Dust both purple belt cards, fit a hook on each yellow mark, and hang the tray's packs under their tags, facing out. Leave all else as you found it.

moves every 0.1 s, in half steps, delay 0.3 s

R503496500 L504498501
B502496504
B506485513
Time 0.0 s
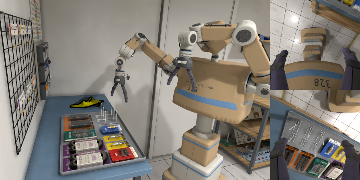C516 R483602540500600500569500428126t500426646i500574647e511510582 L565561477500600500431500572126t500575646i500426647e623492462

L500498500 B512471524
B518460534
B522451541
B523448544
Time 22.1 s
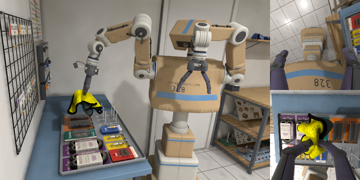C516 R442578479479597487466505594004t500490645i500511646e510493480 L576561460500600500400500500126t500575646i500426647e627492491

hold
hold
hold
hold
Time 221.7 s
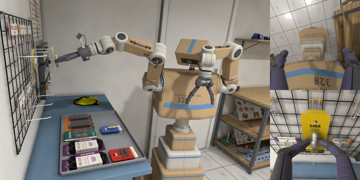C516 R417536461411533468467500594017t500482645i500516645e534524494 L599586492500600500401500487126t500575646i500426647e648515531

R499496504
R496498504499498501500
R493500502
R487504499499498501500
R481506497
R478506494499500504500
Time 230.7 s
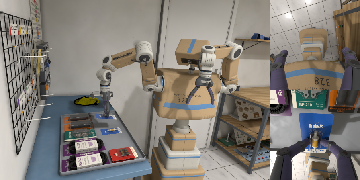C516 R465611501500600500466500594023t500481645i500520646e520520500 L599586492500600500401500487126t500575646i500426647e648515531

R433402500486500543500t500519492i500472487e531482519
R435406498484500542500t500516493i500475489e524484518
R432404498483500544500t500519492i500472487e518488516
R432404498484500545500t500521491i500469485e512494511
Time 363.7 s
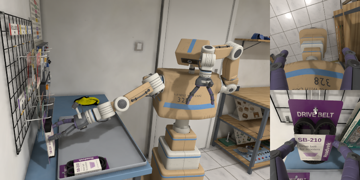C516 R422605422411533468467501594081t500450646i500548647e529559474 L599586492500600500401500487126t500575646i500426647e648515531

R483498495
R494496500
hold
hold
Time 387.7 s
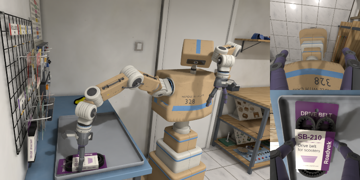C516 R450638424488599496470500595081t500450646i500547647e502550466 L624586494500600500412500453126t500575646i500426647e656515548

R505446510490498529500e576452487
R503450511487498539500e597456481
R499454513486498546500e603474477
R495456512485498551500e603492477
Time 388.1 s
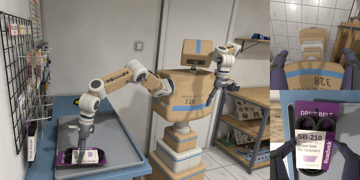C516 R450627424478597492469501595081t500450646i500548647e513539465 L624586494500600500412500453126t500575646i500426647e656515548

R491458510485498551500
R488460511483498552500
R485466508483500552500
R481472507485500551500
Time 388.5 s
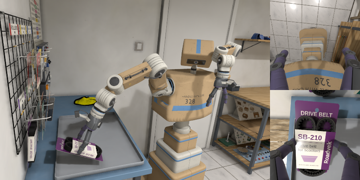C516 R448618426447583481468501595081t500450646i500548647e535536461 L624586494500600500412500453126t500575646i500426647e656515548

R478476504485498551500
R475480502485498551500e539592465
R475484502485500551500e528606469
R475486504483500552500
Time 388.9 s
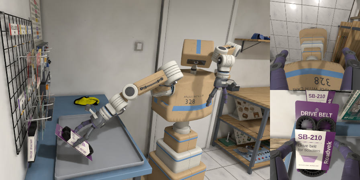C516 R445612427424559473467500594081t500450646i500548647e547543457 L624586494500600500412500453126t500575646i500426647e656515548

R478490504484498548500
R479492503487498542500
R479492503491500532500
R483492501493500520500
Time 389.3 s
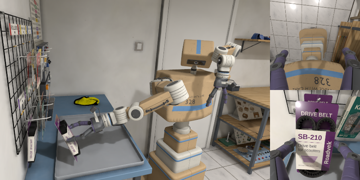C516 R438607427408519467466498594081t500450646i500548647e554571449 L624586494500600500412500453126t500575646i500426647e656516548

R487494502497500513500
R492496501
R496496502
R499496501499500501500
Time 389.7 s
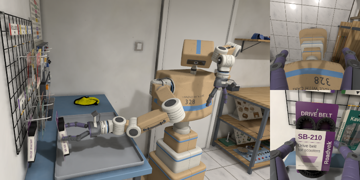C516 R434606426406500466466497594081t500450646i500548647e552584449 L624586494500600500412500453126t500575646i500426647e656515548

R500496503
hold
hold
hold
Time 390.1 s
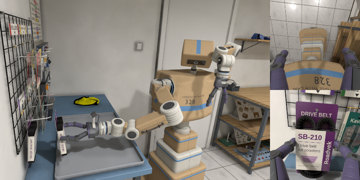C516 R433606426406496466466497594081t500450646i500548647e550586449 L624586494500600500412500453126t500575646i500426647e656516548

R497494503500500497500
R496492502501500496500
R490492499500500494500
R484492497500500494500
R479494497500500497500e473492497
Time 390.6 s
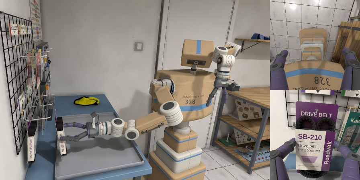C516 R433606426406497466466497594081t500450646i500548647e550586449 L624586494500600500412500453126t500575646i500426647e656516548

R477498496500500503500e469506499
R471502493496500507500
R467504489496500510500
R470504492496500510500
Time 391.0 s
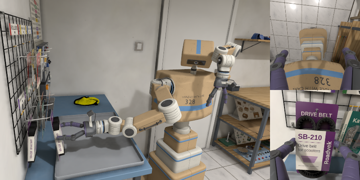C516 R428605425406500466466497594081t500450646i500548647e545583449 L624586494500600500412500453126t500575646i500426647e656515548

R477502496496500507500
R490498499
hold
hold
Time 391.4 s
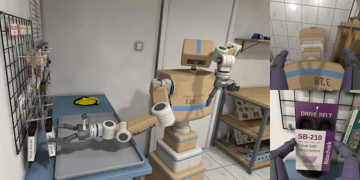C516 R422607422406493466467497594081t500450646i500548647e539590450 L624586494500600500412500453126t500575646i500426647e656515548

hold
R500496503t500520499i500470496
Rt500507500i500489500
Rt500499500i500501500
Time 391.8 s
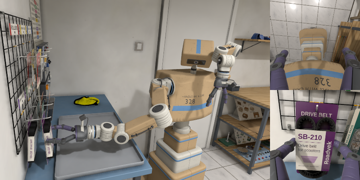C516 R421607422406492466467498594081t500450646i500548647e538591450 L624586494500600500412500453126t500575646i500426647e656515548

Rt500497500i500503500
Rt500496500i500504500
Rt500494500i500507500
hold
Rt500498500i500503500
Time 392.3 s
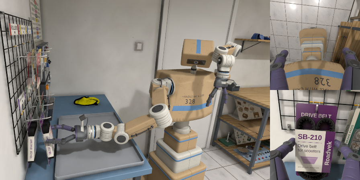C516 R421607422406492466467498594089t500446646i500551647e538591450 L624586494500600500412500453126t500575646i500426647e656515548

hold
Rt500501500
hold
hold
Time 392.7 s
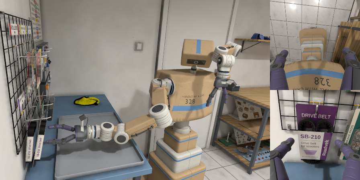C516 R421607422406492466467498594098t500442646i500556647e538591450 L624586494500600500412500453126t500575646i500426647e656515548

hold
R500498503
R503498503
R512498508
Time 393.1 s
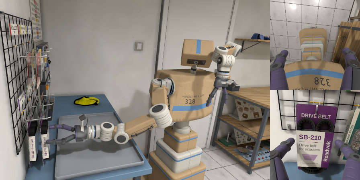C516 R421607422406492466467498594097t500443646i500556647e538591450 L624586494500600500412500453126t500575646i500426647e656515548

R525496514
R544492523501500499500
R559486536501500496500e554474497
R573474554504500490500e566448497
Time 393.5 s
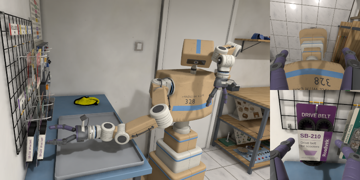C516 R423607423406492466466498594097t500443646i500556647e540591450 L624586494500600500412500453126t500575646i500426647e656515548

R576466565506500484500e571430501
R568460568506502481500e561416506
R555460565506502481500
R537470549505502486500
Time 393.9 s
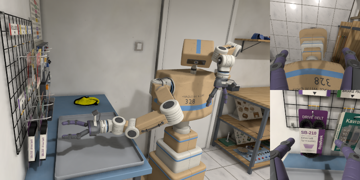C516 R438604433406500465465497594097t500443646i500556647e554581449 L624586494500600500412500453126t500575646i500426647e656515548

R525480533502500491500
R512490516501500496500
R505494507
hold
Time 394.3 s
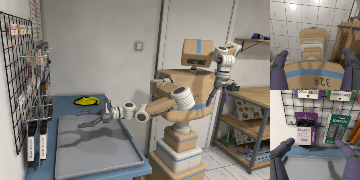C516 R447598443407511466466498594097t500443646i500556647e562566452 L624586494500600500412500453126t500575646i500426647e656515547

hold
hold
hold
hold
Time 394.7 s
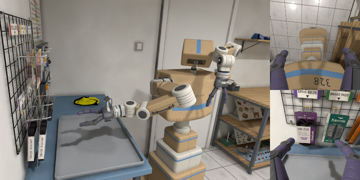C516 R447598444407512466466498594097t500443646i500556647e562565452 L624586494500600500412500453126t500575646i500426647e656515547

hold
hold
hold
hold
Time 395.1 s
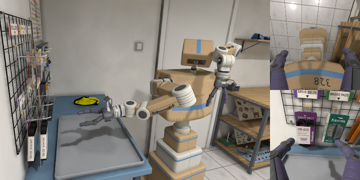C516 R447598444407512466466498594097t500443646i500556647e562565452 L624586494500600500412500453126t500575646i500426647e656515548

hold
hold
hold
hold
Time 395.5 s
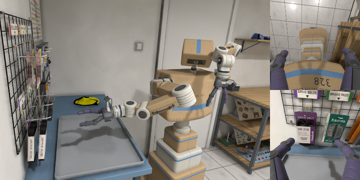C516 R447598444407512466466498594097t500443646i500556647e562565452 L624586494500600500412500453126t500575646i500426647e656515548

hold
hold
hold
hold
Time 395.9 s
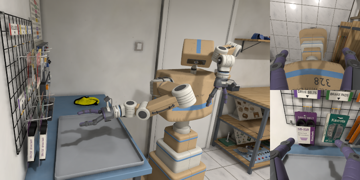C516 R447598444407512466466498594097t500443646i500556647e562565452 L624586494500600500412500453126t500575646i500426647e656515548

hold
hold
hold
hold
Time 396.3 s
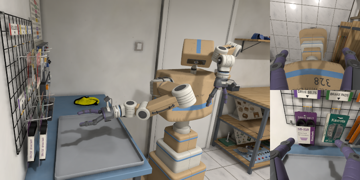C516 R447598444407512466466498594097t500443646i500556647e562565452 L624586494500600500412500453126t500575646i500426647e656515548

done
